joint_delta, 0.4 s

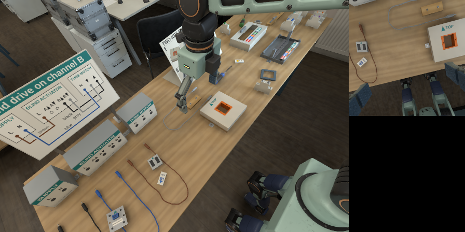R joints -1 10 2 95 0 75 3, 472 18 335, 0 0 -100, 0 -100 0, 138. Torso joints 406. Base. Camera 263 293 743, 44 -34 -83, -73 -67 -12

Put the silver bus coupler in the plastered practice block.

R454529538509491462495460
